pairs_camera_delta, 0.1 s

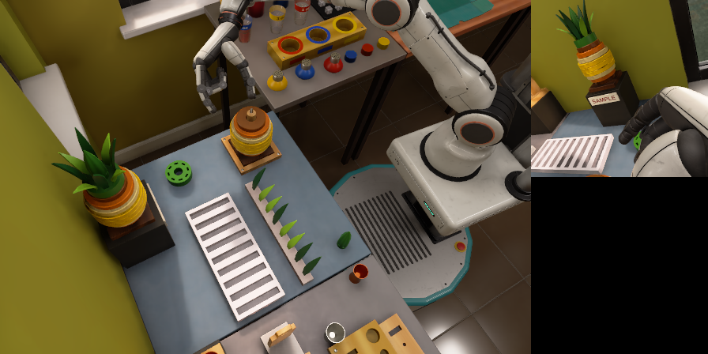R -89 -201 1011, 36 92 14, -89 39 -23, 59, tips 21 12 177, 21 121 178, 9 62 104, -14 57 90, -30 55 83. Base. Camera 982, 4 -48 -88

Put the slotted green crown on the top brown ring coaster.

position x=-40 y=+7 z=-14 rotation rx=+8.9 ry=-3.4 rz=+3.3 grip=-1 thumb thumb_x=+0 thumb_y=+0 thumb_z=+0 index index_x=+1 index_y=+0 index_z=+0 middle middle_x=+0 middle_y=+0 middle_z=+1 ring ring_x=+0 ring_y=-1 ring_z=+2 little little_x=+0 little_y=+0 little_z=+1 | base forward=+0 left=+0 turn_left=+0.0
